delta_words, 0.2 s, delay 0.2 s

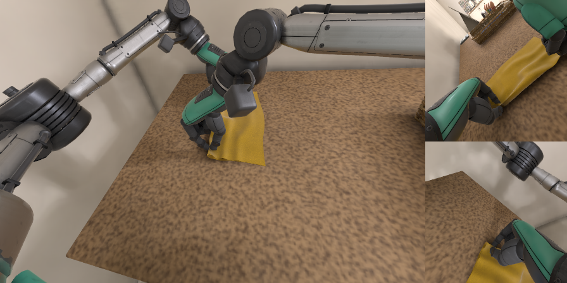R -45 274 239, 5 100 -2, -98 5 21, 0, tips 16 39 123, 17 53 124, 7 45 63, -10 43 56, -22 42 51. L -6 281 431, -2 100 0, -95 -2 30, 0, tips 15 -38 124, 17 -54 124, 7 -44 65, -10 -41 58, -22 -41 52. Base. Head 22 28. Camera 1095, -10 74 67, 99 14 0

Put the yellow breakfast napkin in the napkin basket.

R left 2 down 4 tipleft 2t501506498i501495498m500499501r500500500l501499500 L down 1t500501500i500498501m500501505r500501505l501502504 B500500500 E500500
